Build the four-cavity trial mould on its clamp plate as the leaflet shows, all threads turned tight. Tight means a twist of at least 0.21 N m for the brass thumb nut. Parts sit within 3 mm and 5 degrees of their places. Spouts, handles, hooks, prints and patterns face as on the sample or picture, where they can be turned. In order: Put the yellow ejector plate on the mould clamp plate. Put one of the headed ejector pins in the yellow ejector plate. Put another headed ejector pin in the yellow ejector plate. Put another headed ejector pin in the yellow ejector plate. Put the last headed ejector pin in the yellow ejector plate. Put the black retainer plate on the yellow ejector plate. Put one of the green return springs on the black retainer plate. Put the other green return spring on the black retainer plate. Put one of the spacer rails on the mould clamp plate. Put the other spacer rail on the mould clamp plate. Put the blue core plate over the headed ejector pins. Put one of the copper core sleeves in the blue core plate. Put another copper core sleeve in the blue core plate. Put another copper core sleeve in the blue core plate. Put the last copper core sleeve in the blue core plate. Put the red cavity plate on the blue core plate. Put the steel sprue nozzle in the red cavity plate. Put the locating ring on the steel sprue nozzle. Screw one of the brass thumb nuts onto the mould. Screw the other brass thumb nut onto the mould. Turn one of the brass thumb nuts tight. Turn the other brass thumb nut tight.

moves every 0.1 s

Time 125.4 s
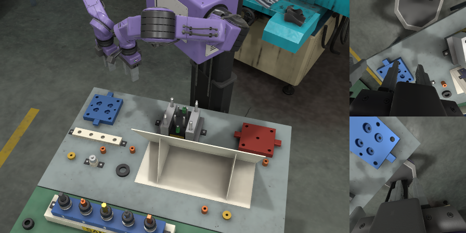C550 R432759535500600500439500579024e404654596 L457752513500600500560500420040e489647452

L501500499 B502500484
R501502498 L501502498
hold
L501502499
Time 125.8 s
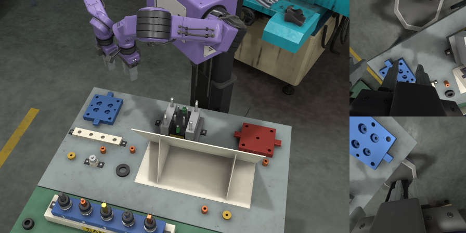C550 R431760536500600500441500581024e405654598 L456752514500600500558500418040e486647453

hold
hold
hold
hold
L497500497500498500500
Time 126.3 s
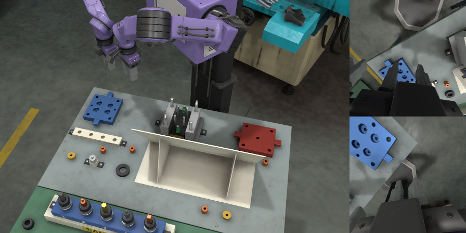C550 R431760536500600500441500581024e405654598 L456752514500600500558500418040e486648453

L493501493500496500500
L486505485500492500500
R500500500500500500516 L479509477500488500500
R500500498500498500500 L470514468500484500500
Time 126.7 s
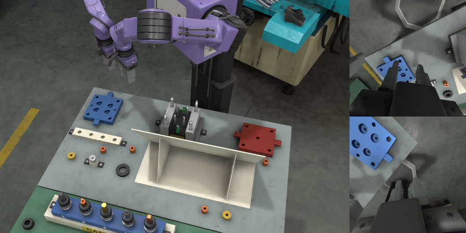C550 R431760536500600500441500581024e405654598 L453753512500600500562500421040e486648452

R500500495500495500500 L464517462500480500500e499516488
R500503490500490500500 L460519457500478500500e498520488
R499506486500485500500 L458520455500477500500e497522489
R499509481500481500500 L457521454500477500500e496523492
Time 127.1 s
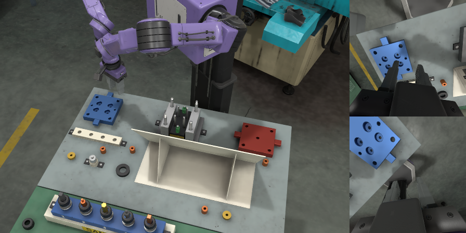C550 R431760534500600500434500576040e404655595 L440759498500600501579500438040e486654448

R499511478500477500500 L457522455499477500500e494525495
R499512476500475500500 L458524456499476501500
R499513475500474500500 L460527458499477501500
R499515475500474500500 L467531465500479501500
